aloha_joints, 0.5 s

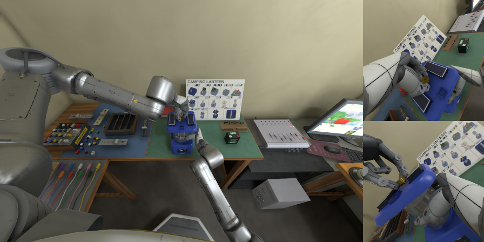R joints 2 2 -37 113 -3 -33 88, 562 76 165, 29 94 -20, 96 -29 0, 88, tips 10 0 134, 25 104 136, 8 104 136, -11 105 131. L joints 86 58 -92 134 45 -64 86, 561 73 258, -1 0 -100, -93 38 1, 17, tips 16 -34 133, 26 -69 135, 7 -67 134, -11 -46 60. Torso joints 782. Base. Head 8 46. Camera 134 13 679, 69 9 -72, 14 -99 0
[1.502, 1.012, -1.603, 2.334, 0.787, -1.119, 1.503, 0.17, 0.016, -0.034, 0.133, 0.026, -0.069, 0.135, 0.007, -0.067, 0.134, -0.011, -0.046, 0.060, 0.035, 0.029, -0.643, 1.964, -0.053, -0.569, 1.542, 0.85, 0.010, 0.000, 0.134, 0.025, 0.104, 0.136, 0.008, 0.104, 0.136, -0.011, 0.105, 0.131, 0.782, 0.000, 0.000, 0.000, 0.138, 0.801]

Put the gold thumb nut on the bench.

[1.583, 0.790, -1.591, 2.296, 0.991, -1.678, 2.285, 0.02, 0.016, -0.048, 0.129, 0.024, -0.062, 0.133, 0.007, -0.061, 0.132, -0.011, -0.046, 0.060, 0.036, 0.026, -0.644, 1.963, -0.056, -0.569, 1.541, 0.70, 0.004, 0.025, 0.134, 0.025, 0.097, 0.137, 0.008, 0.095, 0.136, -0.011, 0.100, 0.132, 0.781, 0.000, 0.000, 0.000, 0.138, 0.802]
